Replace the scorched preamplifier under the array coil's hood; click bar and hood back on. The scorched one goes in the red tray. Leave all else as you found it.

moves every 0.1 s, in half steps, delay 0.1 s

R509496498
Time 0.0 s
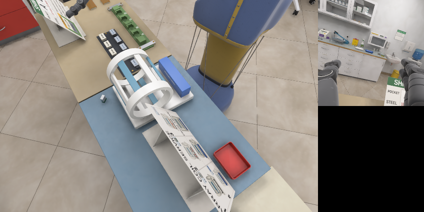C564 R399622431413508451451477584152t500408677i515590678m485590678e437547557

R509496498 B499502501
B496509505
B492518510
B489527515
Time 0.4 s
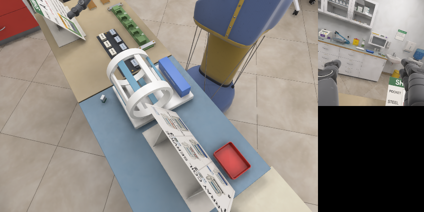C564 R402622429414508450450477583152t500408677i515590678m485590678e439548556

B485536519
R515496495 B481544523
B478550527
R512498498 B476555531
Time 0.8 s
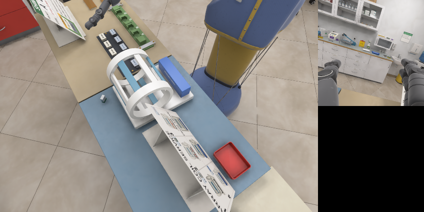C564 R423622411417508445445477580152t500408677i515590678m485590678e451546542

B474560533
B472563534
B471565535
B472564536
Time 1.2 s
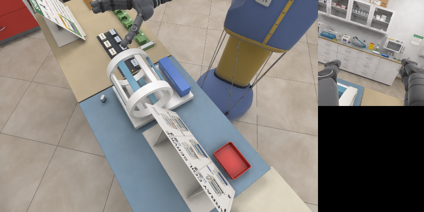C564 R464622384423508436437477574152t500408677i515590678m485590678e479545514

B472564535
B473561533
R505498502 B475557531
B478551528
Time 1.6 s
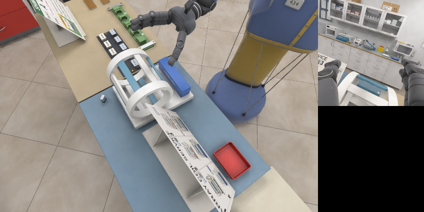C564 R498622366429508430430477568152t500408677i515590678m485590678e498546499

B480545525
B483538521
B487530516
B492521511
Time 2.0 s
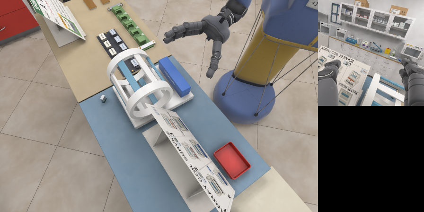C564 R527622353434508425426477563152t500408677i515590678m485590678e520548485

B495512506
hold
hold
hold
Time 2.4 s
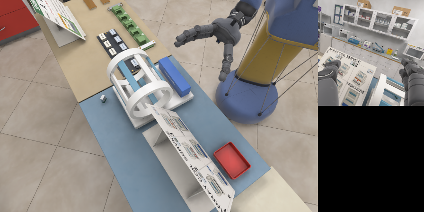C564 R531622352435508424425477562152t500408677i515590678m485590678e523549484

hold
hold
E492497
R507498501 E468487
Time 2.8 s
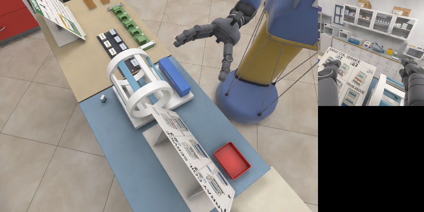C564 R532622352435508424425477562152t500408677i515590678m485590678e524548483

E434474
E403462
E386456
E389457
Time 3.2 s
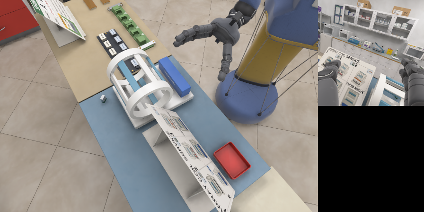C564 R531622352435508424425477562152t500408677i515590678m485590678e523548484

E412465
E447479
hold
hold
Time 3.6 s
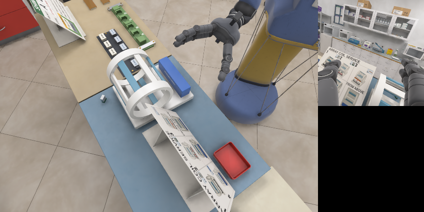C564 R531622352435508424425477562152t500408677i515590678m485590678e523549484

hold
hold
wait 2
R508500502497500493500t500506500i500494500m500494500
R504502505496498488500t500512500i500488500m500488500
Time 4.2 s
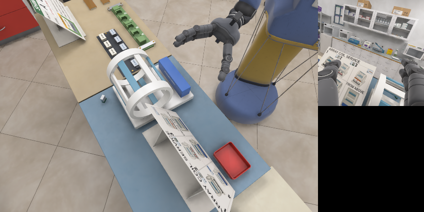C564 R531622352435508424425477562152t500408677i515590678m485590678e523549484

R501504505495496485500t500511500i500489500m500489500
R499504509492496481500t500509499i500490499m500490499
R501504505492494479500t500507499i500489499m500489499
R506504501490494478500t500506500i500489500m500489500
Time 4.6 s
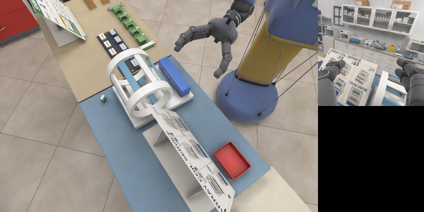C564 R530624353438512423422490561129t500423677i515575678m485575678e513574502

R504506505490494478500t500506500i500488500m500488500
R500508507489494472500t500507500i500488500m500488500
R497510510487494467500t500508500i500488500m500488500
R494512510488494465500t500508500i500488500m500488500
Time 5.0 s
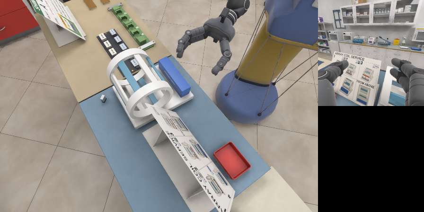C564 R529627354444518419420510559106t500431677i515560678m485560678e508601514

R493516512489494461500t500509500i500488500m500488500e497700540
R489520514487494452500t500509500i500489500m500489500e510694541
R485524521488496446500t500510500i500495500m500495500e519672539
R484528530488498442500t500510500i500496500m500496500e527656540
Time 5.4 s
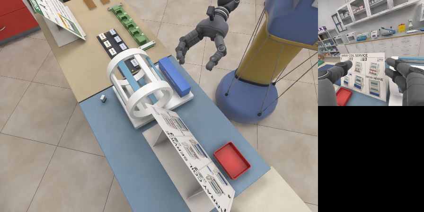C564 R527631356454527415425539553082t500442677i515546678m485546678e509634521

R487528537489498437500t500510500e535646531
R488528539490500438500t500501500i500497500m500497500e537626527
R491530546495502439500t500510499i500490499m500490499e536608522
R493532551498504438500t500501500i500499500m500499500e536594517
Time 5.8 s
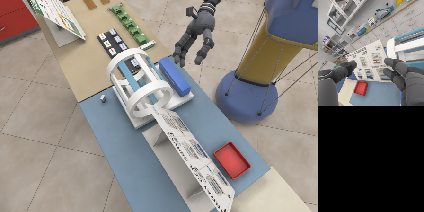C564 R524637363467536413446569549070t500451677i515544678m485544678e514654526

R493534554500506437500t500512498i500494499m500494499e535584519
R494540557502506438500t500501500i500505500m500505500e537572520
R493542559506508439500
R493544559508510440500t500496501
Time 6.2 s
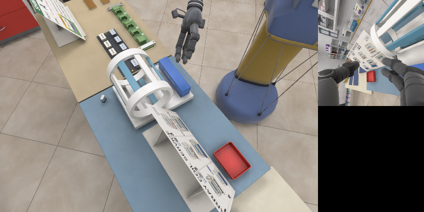C564 R522646374483546413484586549057t500459676i515539677m485539677e521672530

R489542557510510441500
R489544554513512440500
R485540552515512439500
R486538547517514440500e510498522
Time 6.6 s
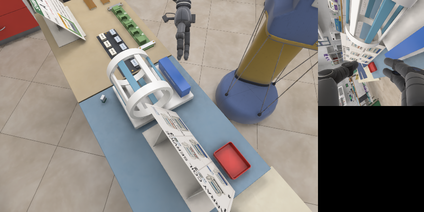C564 R520657388502556417531578554066t500455677i515543678m485543678e528683534

R486534543521514442500e503472534
R486530538522514443500e495450539
R486528536525516447500e491442539
R487526534526518448500e488434535
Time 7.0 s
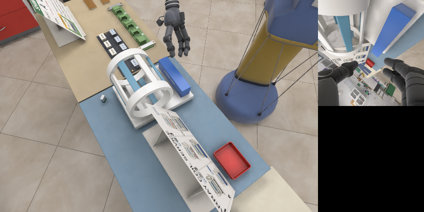C564 R517664396517562423562554557066t500455677i515543678m485543678e529678539

R488522528528518449500e487430530
R490520524525516454500e486424527
R492516521522512464500e491432527
R495510516515508474500e494444522
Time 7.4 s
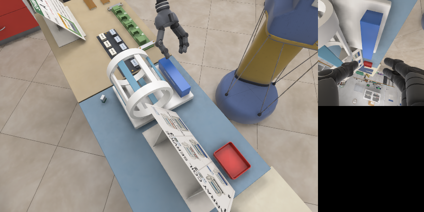C564 R514670403533567433584512554066t500455677i515543678m485543678e526661547

R499504509509506485500e496464511
R500500504504502493500e499482506
hold
hold
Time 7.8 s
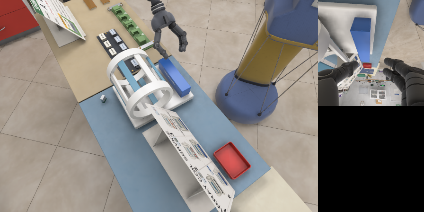C564 R514672404538567436586500551066t500455677i515543678m485543678e525656549

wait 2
R504496500
R506494501
R508494502
hold
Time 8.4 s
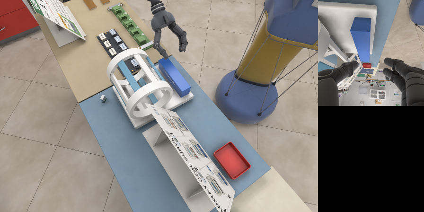C564 R514671405538567436586500551066t500455677i515543678m485543678e525656549

hold
hold
R503504488e496484502
R504514470e490474497
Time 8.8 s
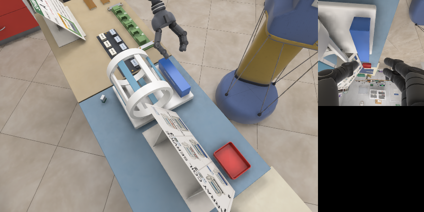C564 R514672404538567436586500551066t500455677i515543678m485543678e525655549

R505528449
R505538438
R503546441
R504550454
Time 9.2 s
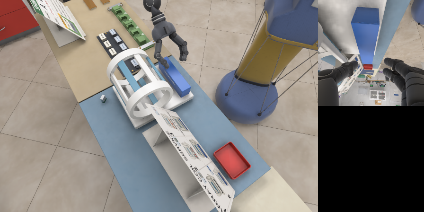C564 R515679393539567437585500552066t500455677i515543678m485543678e522650546

R504552477
R502552492
R502544501
R503534502
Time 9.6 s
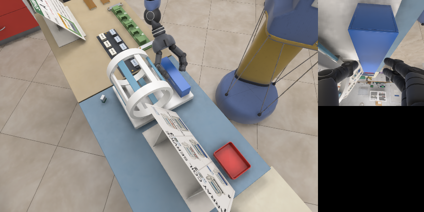C564 R515691388539567437586500552066t500455677i515543678m485543678e521649544

R503518502
hold
hold
hold
Rt500505500i500495500m500495500
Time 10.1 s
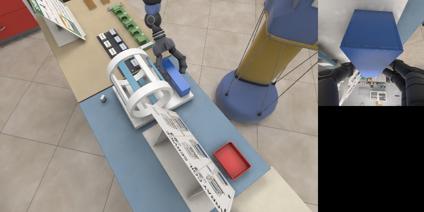C564 R515694388538567436586500552066t500455677i515543678m485543678e521650544

hold
Rt500505500
Rt500505500i500496500m500496500
Rt500505500i500496500m500496500
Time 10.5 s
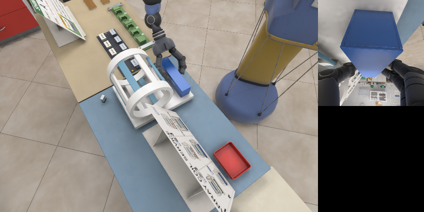C564 R515694388538567436586500551055t500461677i515539678m485539678e521650544

Rt500505500i500496500m500496500
Rt500499500i500496501m500496501
Rt500499500i500496501m500496501
Ri500495500m500495500
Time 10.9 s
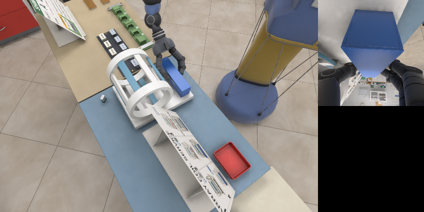C564 R515694388538567436586500551050t500461677i515534678m485534678e521650544

Ri500494500m500494500
Ri500494500m500494500
Rt500507499i500496499m500496499
Rt500519495i500488496m500488496
Rt500529490i500480493m500480493
R502490501t500531489i500477492m500477492
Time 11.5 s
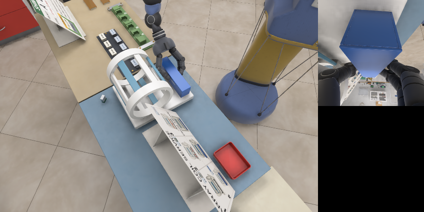C564 R515694388538567436586500552044t500463676i515530678m485530678e521650544

R502478501t500531489i500476492m500476492e497488498
R502464501
R503458502
R503452502
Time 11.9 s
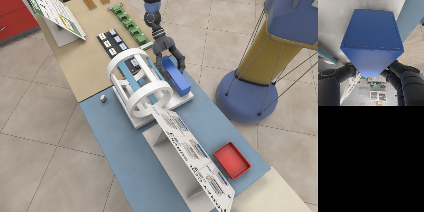C564 R515689388538567436586500552043t500464676i515530678m485530678e521649544

R503440502
R502436501
R503444499
R503464499
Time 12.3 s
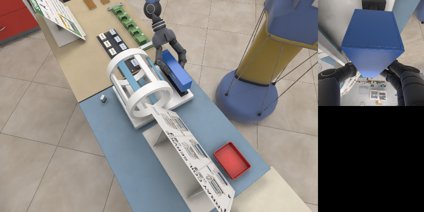C564 R515679388538567436586500551043t500464676i515530678m485530678e520648543

R503482502
hold
hold
hold
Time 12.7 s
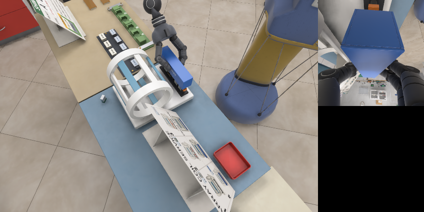C564 R515675388538567436586500551043t500464676i515530678m485530678e519647542

R513490489
R526484476
R547480461
R564482447e482466475
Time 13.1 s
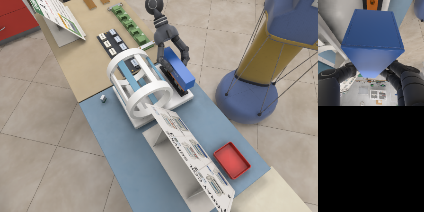C564 R520673384538567436586500552043t500464676i515530678m485530678e517645539

R577490437
R585498432500498500500
R584504429
R584510429499500502500
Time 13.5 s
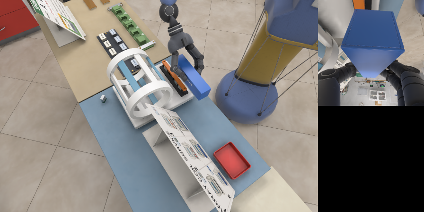C564 R536673369539568437585500552043t500464676i515530678m485530678e512634530

R583514428
R583518428
R576528427
R571538428
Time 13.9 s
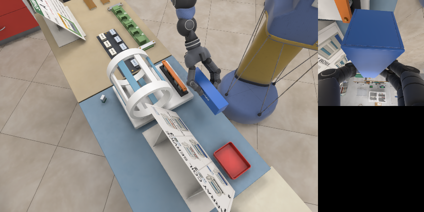C564 R551677355538568438585500552043t500464676i515530678m485530678e508624520

R559554433497500498500
R549568441
R533574457e493456433
R518568474e497468447
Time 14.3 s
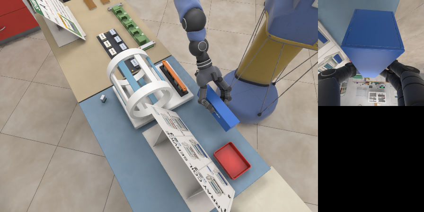C564 R562690342539568438585500553043t500464676i515530678m485530678e505609502

R509550489e499482467
R504536500e501486479
R501524503
R502518501
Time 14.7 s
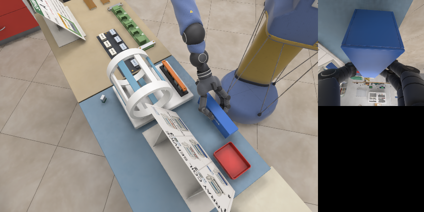C564 R564701339539567437585500552043t500464676i515530678m485530678e504602492

R502510501
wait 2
Rt500523493i500481494m500481494
Rt500508499i500494499m500494499
Rt500499500i500501500m500501500
Rt500498500i500502500m500502500
Rt500497500i500503500m500503500
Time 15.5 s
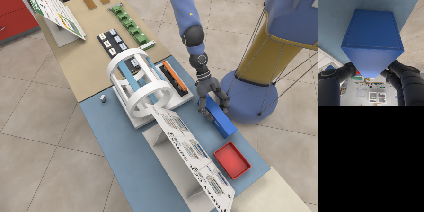C564 R564703339539567437585500552047t500462676i515532678m485532678e504603492

Rt500497500i500504500m500504500
Rt500491500i500511500m500511500
Rt500494500
Rt500497500
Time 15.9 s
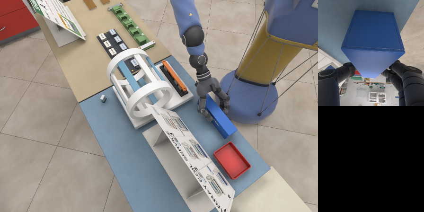C564 R564703339539567437585500552060t500456676i515539678m485539678e504603492

hold
Ri500501500
hold
hold
R502480501
